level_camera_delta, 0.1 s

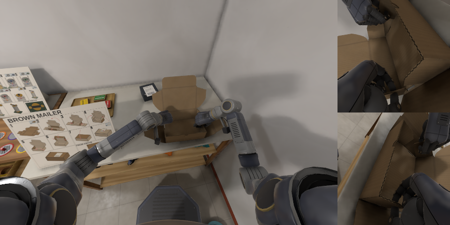R 198 595 378, 13 98 16, -99 11 8, 0, tips 14 36 105, 20 50 104, 7 45 63, -10 43 56, -22 41 51. L -32 579 406, -23 85 48, -94 -6 -35, 0, tips 17 -36 106, 20 -51 106, 6 -46 68, -10 -41 57, -22 -41 52. Base. Camera 623, 0 77 64, 100 0 0

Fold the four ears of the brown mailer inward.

R500513499499500500500t506522486i504481488m500500500r500499500l501500500 L502511495517498505500t503477485i504519486m500501498r500499499l500499499 B500500500
